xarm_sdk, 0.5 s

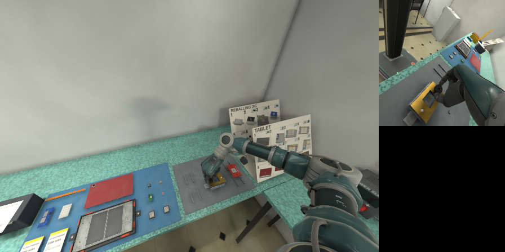R 422 -263 54, -2 2 -100, -25 97 3, 13, tips 16 26 125, 16 64 125, 7 45 63, -10 43 56, -22 42 51. Base. Camera 134 -38 651, 75 -29 -60, -37 -93 0
arm.set_servo_cartesian([421.9, -262.6, 54.3, 178.5, -0.6, -165.7])
arm.set_gripper_position(117)
arm.move_thumb(16.1, 26.2, 124.8)
arm.move_index(16.1, 64.1, 125.1)
arm.move_middle(6.8, 44.7, 62.8)
arm.move_ring(-10.1, 43.1, 55.8)
arm.move_little(-21.9, 41.7, 51.0)
base.move(0.0, 0.0, 0.0)

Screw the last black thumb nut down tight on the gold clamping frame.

arm.set_servo_cartesian([421.9, -264.3, 68.3, 178.7, -0.3, -170.7])
arm.set_gripper_position(205)
arm.move_thumb(14.8, 19.1, 123.7)
arm.move_index(15.7, 72.5, 125.1)
arm.move_middle(6.3, 42.9, 71.7)
arm.move_ring(-10.0, 40.4, 63.7)
arm.move_little(-21.7, 39.1, 56.5)
base.move(-0.1, 0.0, 0.0)
